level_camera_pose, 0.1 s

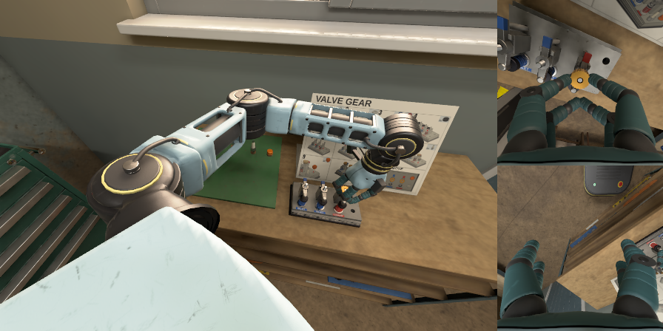R 416 261 -78, 0 100 0, -63 0 78, 112, tips 19 -66 131, 19 66 131, -19 66 131, -19 -66 131. L 287 455 268, -1 100 0, 99 1 17, 20, tips 20 18 130, 19 -18 131, -19 -5 125, -19 5 126. Base. Head 51 50. Camera 565, 0 77 64, 100 0 0
R604565231500600500437500578112t500500500i500500500m500500500r500500500 L572614317499600500599501517020t500500500i500500500m500500500r500500500 B500500500 E500500

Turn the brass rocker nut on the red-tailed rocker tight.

L571614317500600500600500502005t499466480i500547463m500532472r500468472
